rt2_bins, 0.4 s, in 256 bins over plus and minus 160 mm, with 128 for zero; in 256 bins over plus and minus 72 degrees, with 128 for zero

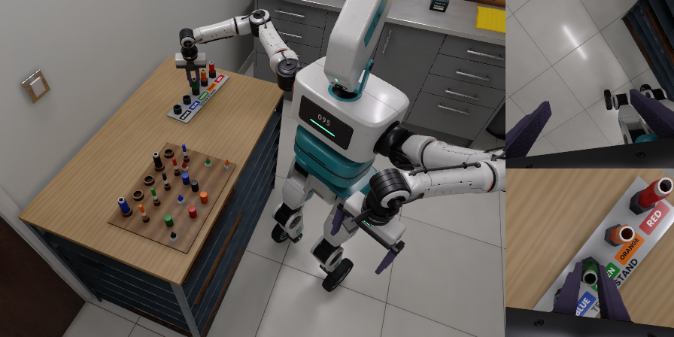R 138 -732 67, -9 -11 -99, -77 64 0, 23. L 388 327 308, 0 0 -100, 0 -100 0, 128. Base. Camera 865 448 1129, -43 -46 -78, -74 67 1

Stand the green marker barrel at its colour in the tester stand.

0 128 128 128 128 128 128 183 128 128 128 128 128 128 0 128 128 128
